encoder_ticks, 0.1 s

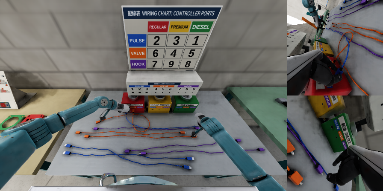R joints 0 34 -15 108 -3 -67 19, 428 -382 63, 2 -43 -90, 100 2 1, 16, tips 15 25 124, 15 68 125, 7 44 74. L joints 52 34 -72 74 88 -36 -77, 531 130 63, 40 -2 -92, 1 100 -2, 2, tips 17 -36 124, 16 -60 125, 7 -45 62. Torso joints 404. Base. Head 0 46. Camera 118 0 661, 70 0 -72, 0 -100 0
2053,2440,1882,3277,2008,1291,2263,16,15,25,124,15,68,125,7,44,74,2643,2433,1224,2886,3051,1633,1171,2,17,-36,124,16,-60,125,7,-45,62,404,0,0,2048,2048,2571

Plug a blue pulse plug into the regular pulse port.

2054,2440,1881,3276,2008,1291,2262,16,16,25,124,15,68,125,6,43,74,2641,2436,1226,2889,3049,1638,1171,0,18,-61,114,21,-36,115,7,-45,62,404,0,0,2048,2048,2571
